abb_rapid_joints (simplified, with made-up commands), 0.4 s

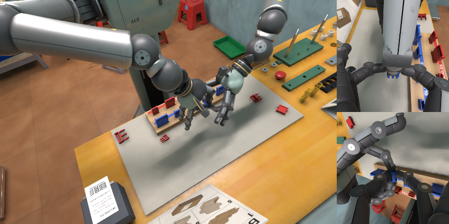R joints 115 31 -118 105 -37 24 -96, 533 3 146, 0 53 -85, 0 -85 -53, 1, tips 0 -9 145, 23 103 129, 0 9 147, -23 100 131. L joints 83 47 -88 106 -39 20 155, 533 4 134, 2 -81 -58, -100 -1 -1, 18, tips 0 20 129, 23 -77 145, 0 -15 130, -23 -78 145. Torso joints 656. Base. Camera 841 -244 646, -56 20 -80, 48 87 -12
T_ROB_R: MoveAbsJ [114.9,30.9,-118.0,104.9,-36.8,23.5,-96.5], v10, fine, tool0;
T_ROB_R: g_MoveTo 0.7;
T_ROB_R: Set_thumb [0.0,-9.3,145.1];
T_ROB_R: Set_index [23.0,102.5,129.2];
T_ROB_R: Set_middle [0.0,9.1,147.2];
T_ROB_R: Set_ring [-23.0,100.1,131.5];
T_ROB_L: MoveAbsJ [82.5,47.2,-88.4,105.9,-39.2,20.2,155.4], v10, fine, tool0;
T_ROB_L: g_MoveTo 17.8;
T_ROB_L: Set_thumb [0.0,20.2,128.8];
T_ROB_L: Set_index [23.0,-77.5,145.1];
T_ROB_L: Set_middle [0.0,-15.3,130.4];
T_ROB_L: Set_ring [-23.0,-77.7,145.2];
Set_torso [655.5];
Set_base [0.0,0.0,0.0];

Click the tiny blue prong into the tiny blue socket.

T_ROB_R: MoveAbsJ [115.0,31.8,-117.7,106.6,-37.6,22.7,-94.0], v20, fine, tool0;
T_ROB_R: g_MoveTo 0.0;
T_ROB_R: Set_thumb [0.0,11.3,132.2];
T_ROB_R: Set_index [23.0,89.3,139.9];
T_ROB_R: Set_middle [0.0,-27.2,123.3];
T_ROB_R: Set_ring [-23.0,91.2,139.0];
T_ROB_L: MoveAbsJ [83.9,50.7,-87.5,106.1,-41.4,23.6,154.3], v80, fine, tool0;
T_ROB_L: g_MoveTo 21.6;
T_ROB_L: Set_thumb [0.0,23.0,128.4];
T_ROB_L: Set_index [23.0,-80.5,143.6];
T_ROB_L: Set_middle [0.0,-18.5,130.1];
T_ROB_L: Set_ring [-23.0,-80.7,143.7];
